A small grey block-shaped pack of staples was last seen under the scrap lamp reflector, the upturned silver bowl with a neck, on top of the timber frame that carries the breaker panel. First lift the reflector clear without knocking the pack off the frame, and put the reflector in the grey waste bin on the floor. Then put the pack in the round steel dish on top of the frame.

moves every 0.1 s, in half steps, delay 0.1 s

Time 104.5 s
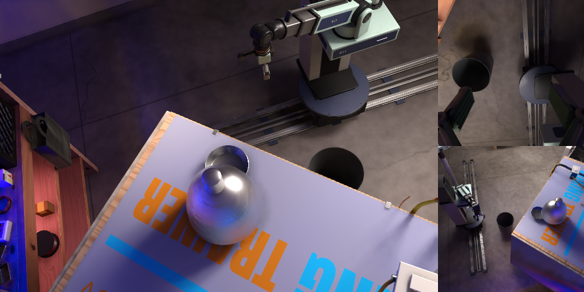C562 R490862524498600500479499598096e509816537

hold
R500496500
R500488500e500488500
R500474500e500474500
R500458500e500458500
R500444500e500444500
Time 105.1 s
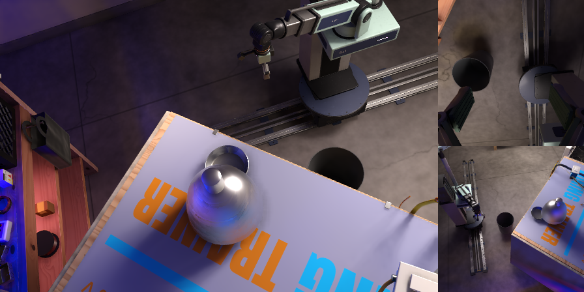C562 R490860523498600500479499598096e509812537

R500432500e499432498
R500430500e499430498
R500434500e500434500
R500436500e500436500
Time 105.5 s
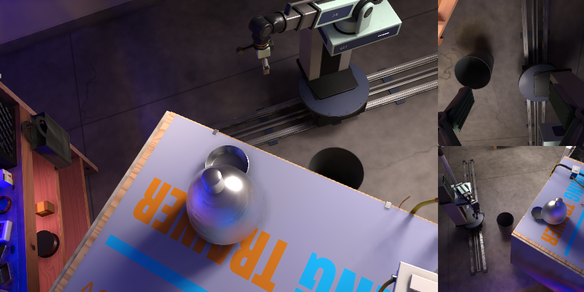C562 R490849523498600500479499598096e509802537

R500438500e500438500
R500440500e500440500
R500442500e500442500
R500442500e500442500
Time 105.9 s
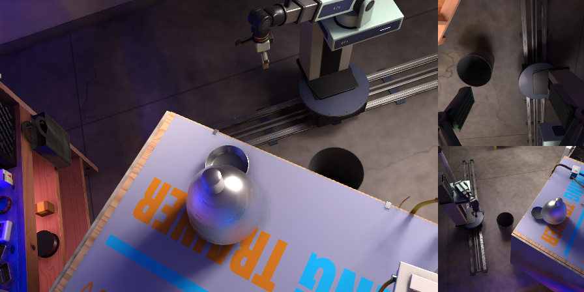C562 R490840524498600500479499598096e509792537

R500440500e500440500
R500440500e500440500
R500442500e500442500
R500444500e500444500
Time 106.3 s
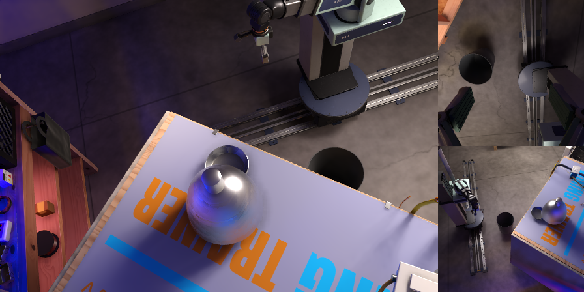C562 R490830524498600500479499598096e509783537

R500444500e500444500
R500448500e500448500
R500458500e500456500
R500472500
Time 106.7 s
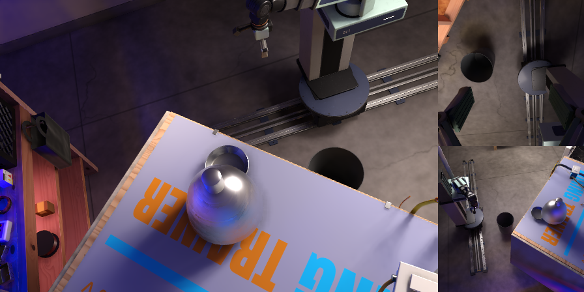C562 R490822524498600500479499598096e509775537

R500486500
hold
hold
R498496496
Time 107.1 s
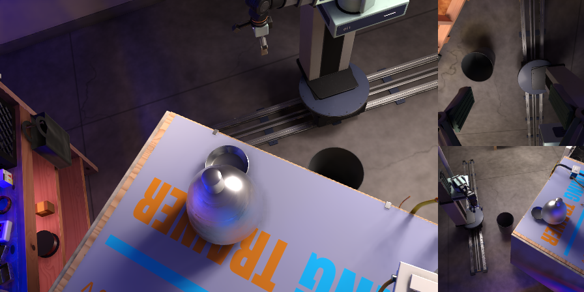C562 R490819524498600500479499598096e509773537

R494490479500496500500
R488480455499494503500
R483460423498488505500
R478438401498486510500
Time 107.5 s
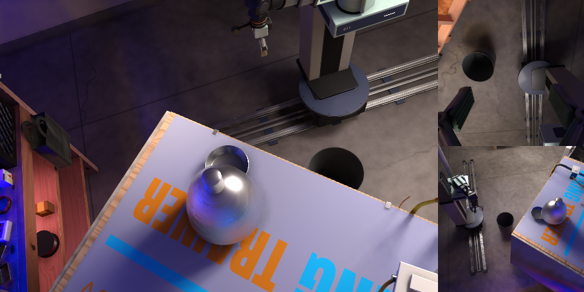C562 R488816516496600500476499597096e508771532

R480418391497484515500
R484402389495484521500
R489390395492484524500
R492382401491486527500
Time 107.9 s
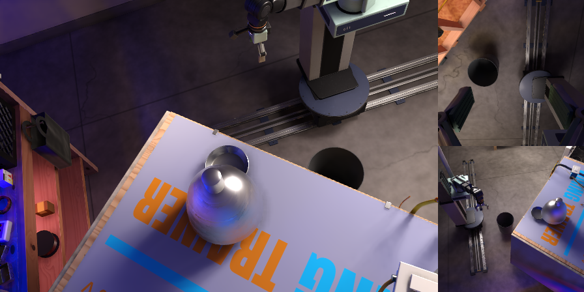C562 R486803501487599497468499595096e508758518

R495378408489486531500
R497374411488486533500
R502370416487488536500
R504368419487488536500
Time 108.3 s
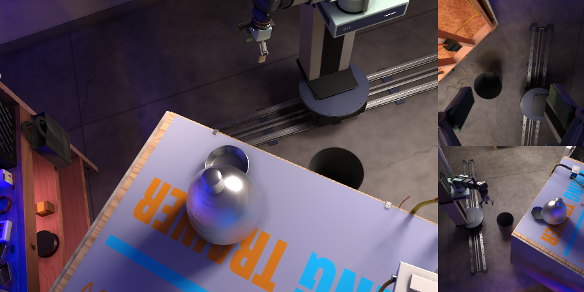C562 R485783487471595490462498592096e515743508

R505366421486488534500
R504366424486488534500
R505364426487488531500
R506364427488490529500
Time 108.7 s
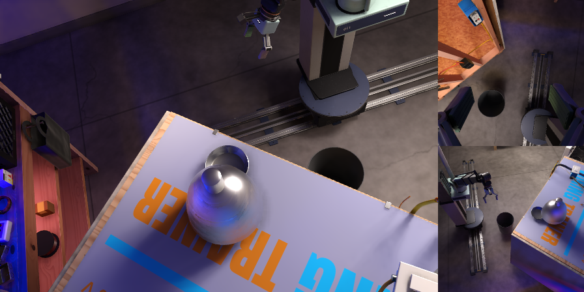C562 R486762475455587481456497590096e523728501

R508362428490490525500
R508362428490490521500
R508364428494490514500
R510364427497490511500
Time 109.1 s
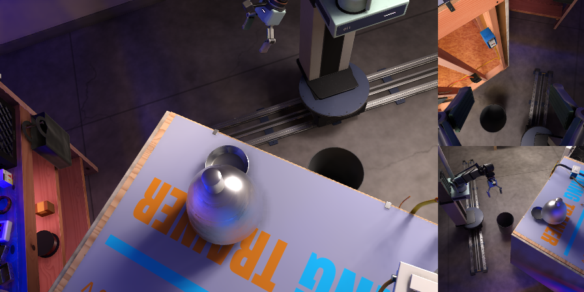C562 R487740463446580474452496588096e528711494

R510364427498490505500
R509366426500490504500
R507370427499492503500
R506380427501492502500
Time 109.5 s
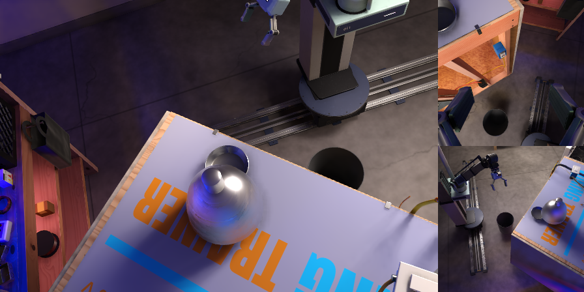C562 R488719452445579471448495585096e528692484

R505400439500492500500
R503424453
R501454472
hold
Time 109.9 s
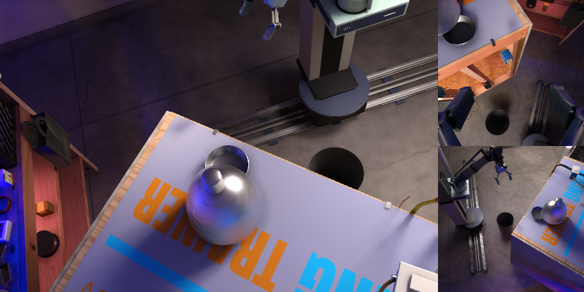C562 R489706443446579470445495583096e528678476

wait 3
R499500498
hold
hold
B500499501
